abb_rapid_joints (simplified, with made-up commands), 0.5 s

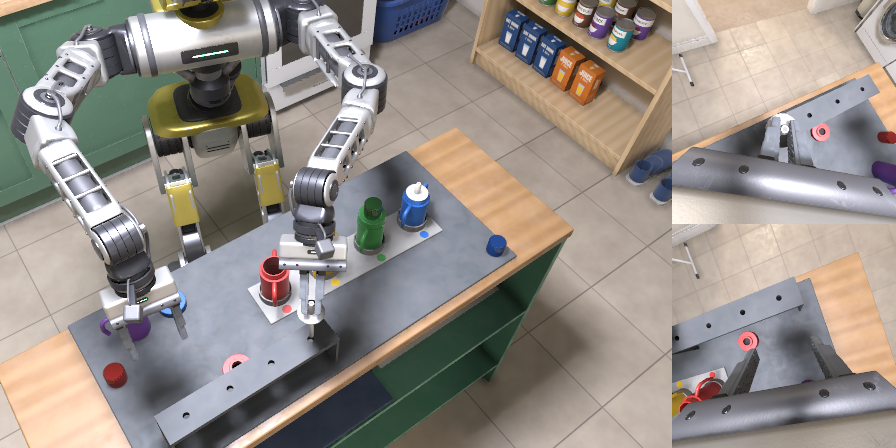R joints 111 22 -124 49 -63 65 12, 664 -224 200, 33 6 -94, 16 -99 -1, 73. L joints 96 9 -89 50 -99 63 23, 687 35 215, 54 -20 -82, -35 -94 0, 12. Torso joints 391. Base. Camera 1234 -151 1185, -57 23 -79, 33 94 4
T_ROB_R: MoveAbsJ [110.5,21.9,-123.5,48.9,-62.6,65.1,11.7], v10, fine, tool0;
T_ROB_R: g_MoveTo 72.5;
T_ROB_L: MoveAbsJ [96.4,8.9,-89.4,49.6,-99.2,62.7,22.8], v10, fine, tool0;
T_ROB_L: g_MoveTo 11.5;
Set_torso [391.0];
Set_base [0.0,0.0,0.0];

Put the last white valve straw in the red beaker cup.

T_ROB_R: MoveAbsJ [110.6,21.9,-123.5,48.8,-62.6,65.2,11.7], v10, fine, tool0;
T_ROB_L: MoveAbsJ [102.5,20.7,-92.6,82.7,-102.8,67.7,45.6], v300, fine, tool0;
T_ROB_L: g_MoveTo 0.0;
Set_torso [390.2];
Set_base [0.0,0.1,0.0];
